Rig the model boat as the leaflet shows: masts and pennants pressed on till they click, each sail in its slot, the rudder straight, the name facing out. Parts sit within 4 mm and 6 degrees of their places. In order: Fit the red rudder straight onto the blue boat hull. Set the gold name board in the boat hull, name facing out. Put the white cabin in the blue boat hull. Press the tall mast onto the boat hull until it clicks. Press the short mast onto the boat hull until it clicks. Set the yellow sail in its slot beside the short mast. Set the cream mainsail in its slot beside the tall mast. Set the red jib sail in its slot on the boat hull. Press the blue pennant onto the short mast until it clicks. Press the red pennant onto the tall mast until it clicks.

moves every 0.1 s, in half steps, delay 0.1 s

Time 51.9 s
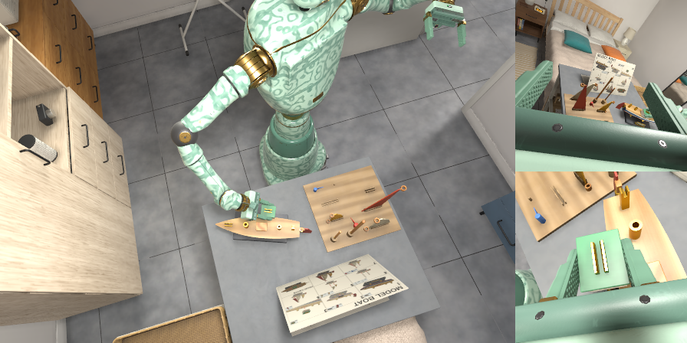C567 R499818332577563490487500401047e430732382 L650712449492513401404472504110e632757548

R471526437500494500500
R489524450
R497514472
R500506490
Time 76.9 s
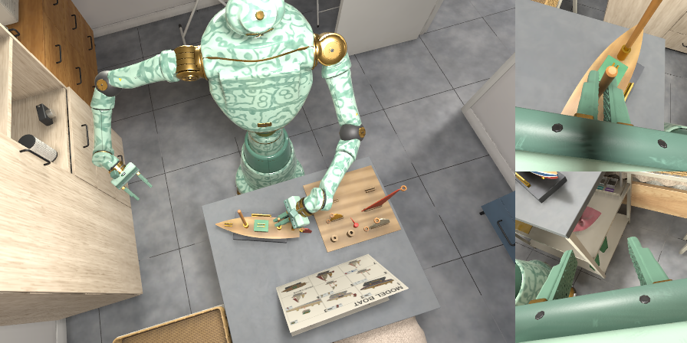C567 R368806353560562448435499424062e357726433 L505802320427564477469499595008e579766396

L502522500
L502522500
L502522500
hold
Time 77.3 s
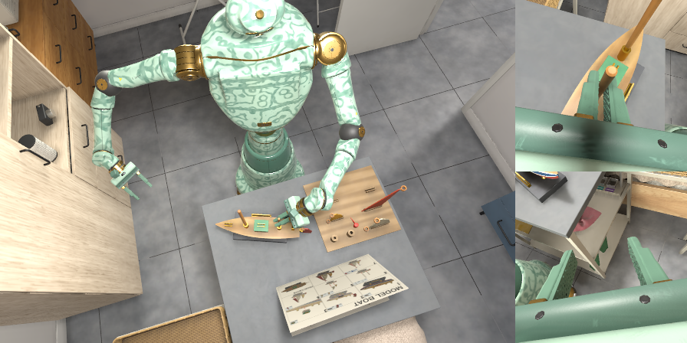C567 R368806354560562448435499424062e357726433 L505803320426563476469499595008e579766397

hold
L502516500
L502510500
L502504500
L502498500
hold
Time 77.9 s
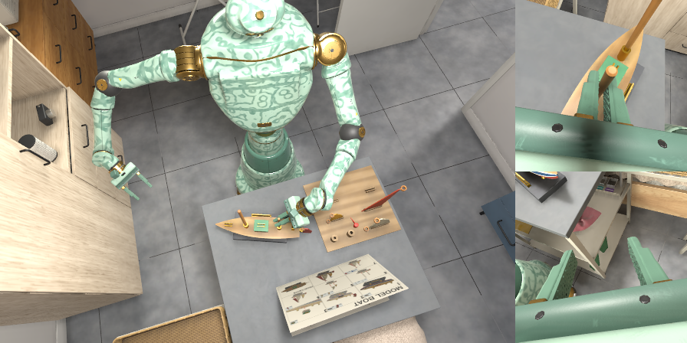C567 R368806353560562448435499424062e357726433 L505803320426563477469499595008e579766397

hold
hold
L502496500500500500519
hold
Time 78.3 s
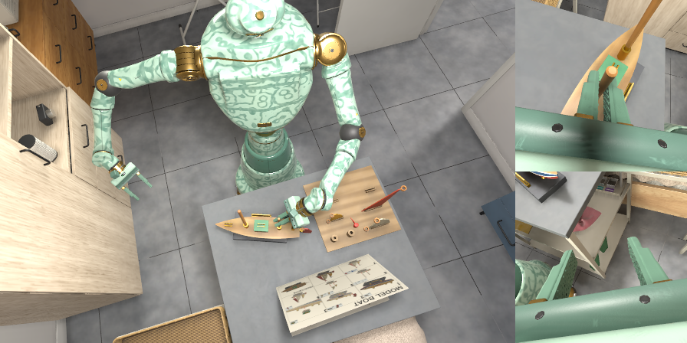C567 R368806353560562448435499424062e357726433 L505803320427564477469499595012e579766397

hold
hold
L506494504
L520482508
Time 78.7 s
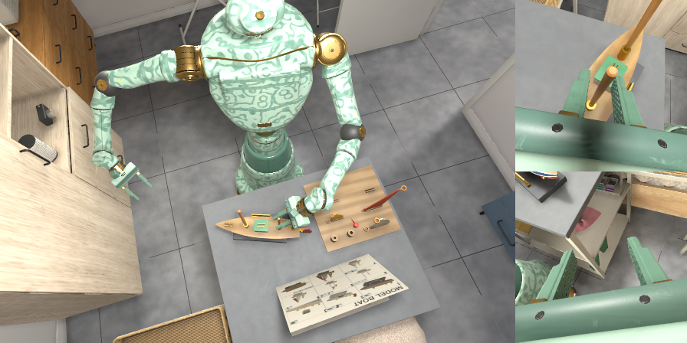C567 R368806353560562448435499424062e357726433 L505802320427564477469499595027e580766397

L536472513
L550468517500498500500
L562482519500494500500
L572506518500490500500
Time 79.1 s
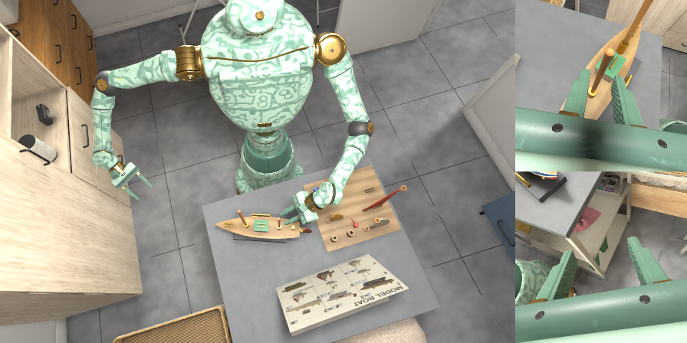C567 R368806353560562448435499424062e357726433 L514796323427564475467499595027e587764399

L580524520500486502500e543514553
L587532522500484502500e541516559
L591536522500484500500e543510559
L591538522500484500500
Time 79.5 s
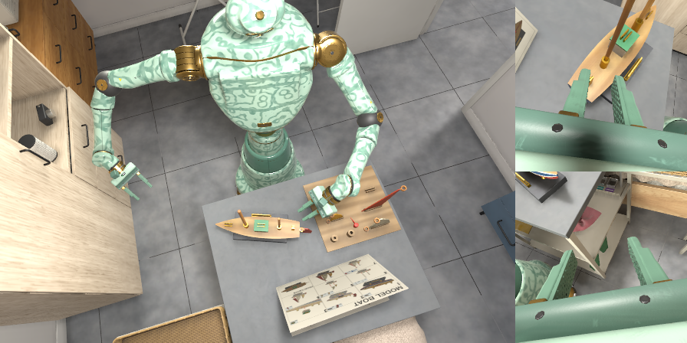C567 R368806353560562448435499424062e357726433 L533802327430564467457499590027e597766410

L590538520500482500504
L591536522500482500500
L589536522500484500504
L584534520500484500500
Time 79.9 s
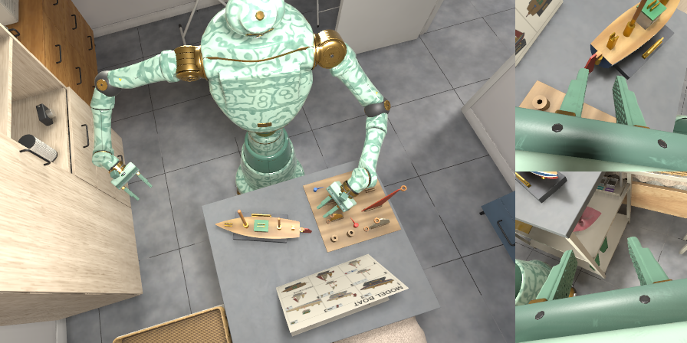C567 R368806353560562448435499424062e357726433 L553810332435564459446499584034e606767423

L570530516500486500500
L552522513500488500500
L532514507
L514506504500498500500
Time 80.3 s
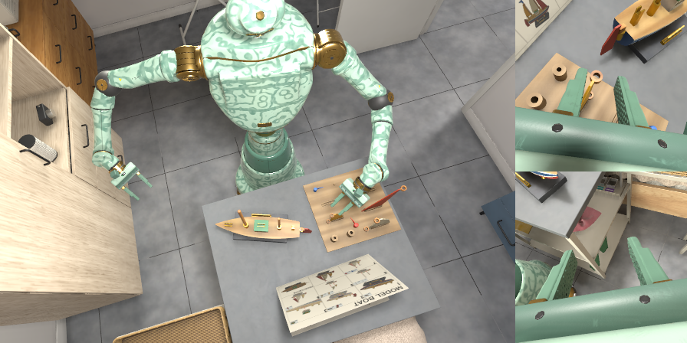C567 R368806353560562448435499424062e357726433 L567815336439563452438499578034e610766431

hold
hold
L490510492
L480520484
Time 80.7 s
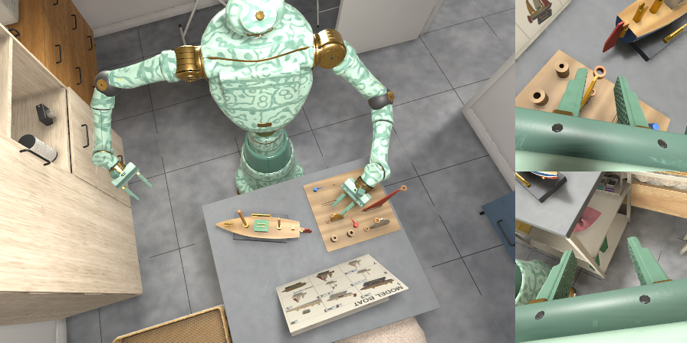C567 R368806353560562448435499424062e357726433 L567816336439563452438499578034e610766432

L478524481
L478526483
L480524484
L484522486
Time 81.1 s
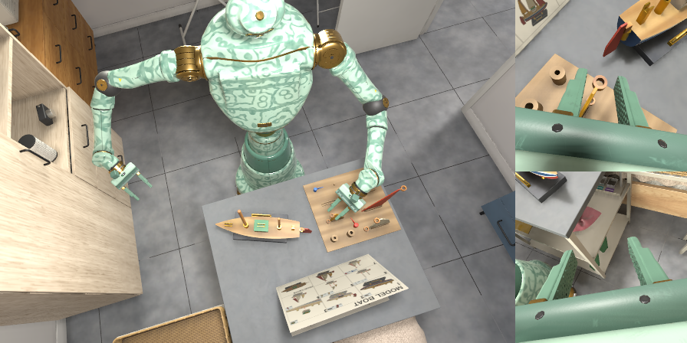C567 R368806353560562448435499424062e357726433 L562821332439563452438499578034e606769428

L490512492
L496504498
hold
L500500500500498500466
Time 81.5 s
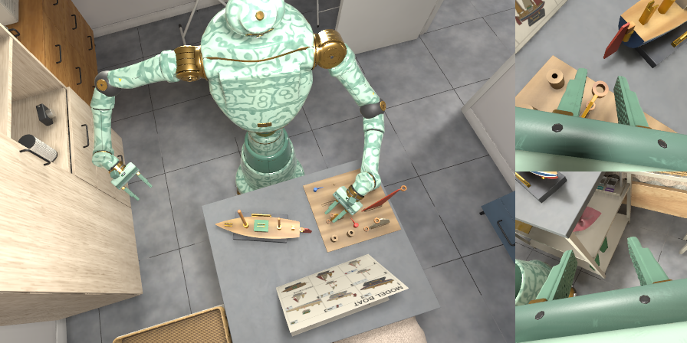C567 R368806353560562448435499424062e357726433 L561824330439563452438499578034e603770426

hold
L500500500500500500500
hold
hold
hold
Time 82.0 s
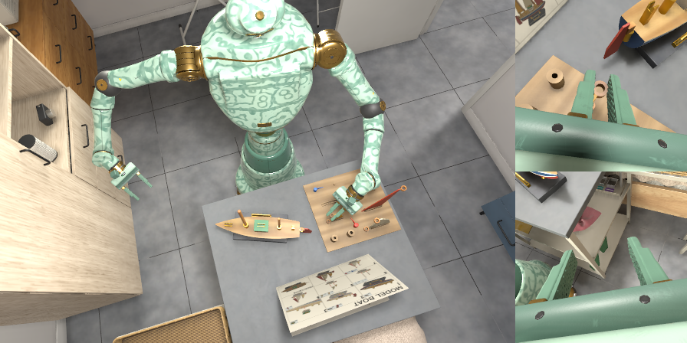C567 R368806353560562448435499424062e357726433 L561824330439563452437499578016e603770426

L500480500e504498504
L498460500e512492506
L492448500500502500500e516486500
L482440496500504500500
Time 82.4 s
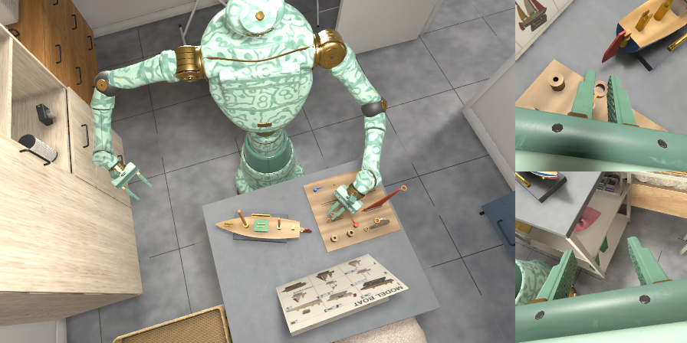C567 R368806353560562448435499424062e357726433 L560818330440563452437499578016e604770426

L462432493500508500500
L446424491500510500500
L440420491500512500500
L438420491500512500500
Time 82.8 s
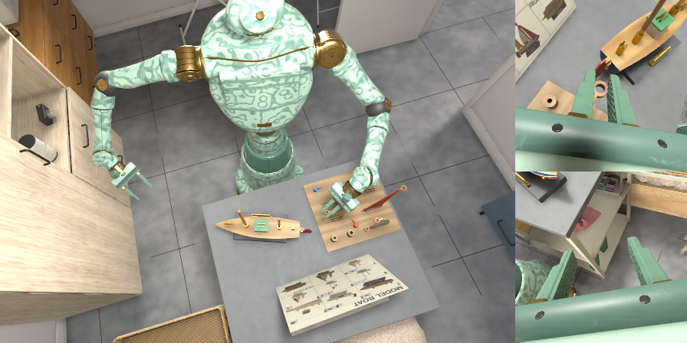C567 R368806353560562448435499424062e357726433 L551803328437564455442500581016e607766423

L438418489500512502500
L438418489500512502500
L438418489500512500500
L438418489500512500500
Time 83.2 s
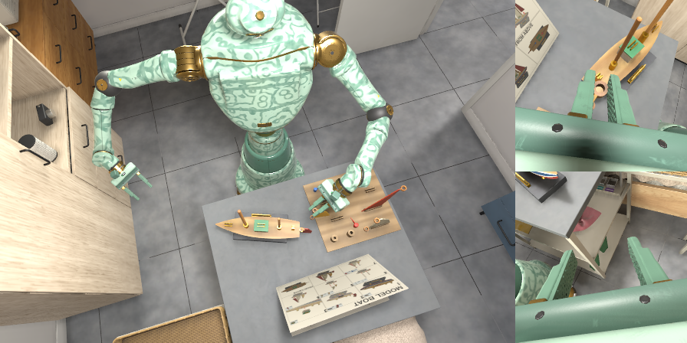C567 R368806353560562448435499424062e357726433 L537785326433563461449499586016e605761413

L440418489500512500500e473476445
L440418489500512502500
L440418489500512502500
L438422491500512500500
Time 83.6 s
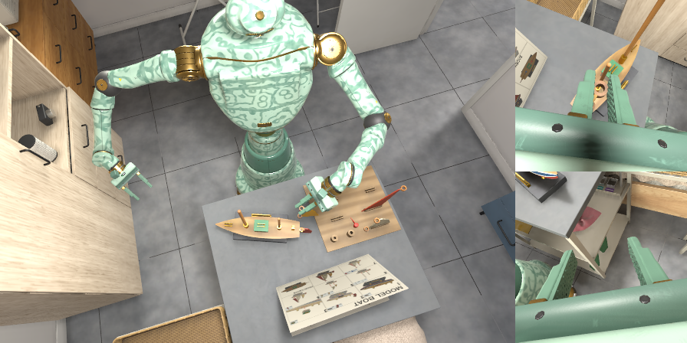C567 R368806353559562448435499424062e357726433 L524767323430563467457499590016e600755401

L434440490500512500500
L434464488500512500500
L444488489500512500500
L458504493500508502500
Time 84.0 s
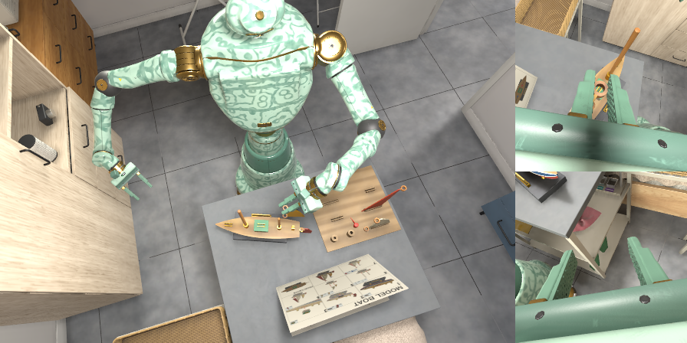C567 R368806353559562448435499424062e357726433 L510756321427564475466499594016e591748389

L478506497500504502500
hold
hold
hold
hold
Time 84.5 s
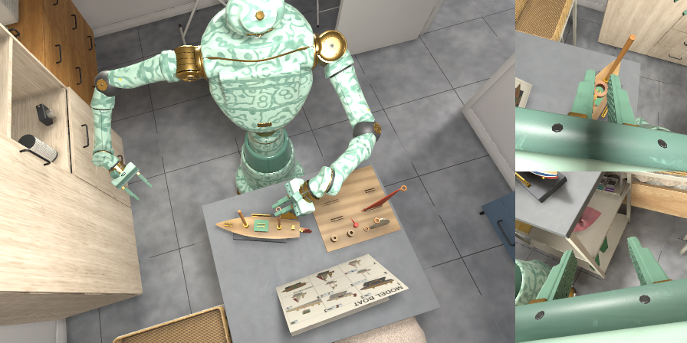C567 R368806353560562448435499424062e357726433 L506757320426563477469499595016e587748387

L502508500498500498500
L502514498
L502514498
L500512500
